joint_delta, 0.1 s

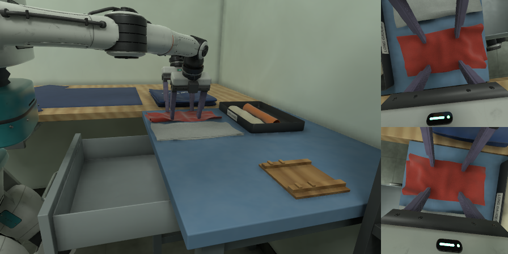R joints 88 -7 -95 35 -72 70 -44, 601 98 842, 4 37 -93, 99 -12 -1, 90. L joints 88 26 -91 49 -75 83 -75, 612 195 841, -3 -25 -97, -99 12 0, 90. Torso joints 290. Base. Camera 274 -734 1087, 37 88 -31, 93 -38 3

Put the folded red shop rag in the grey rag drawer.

R496499499498499497498500 L495499499499499495498500 B500500500
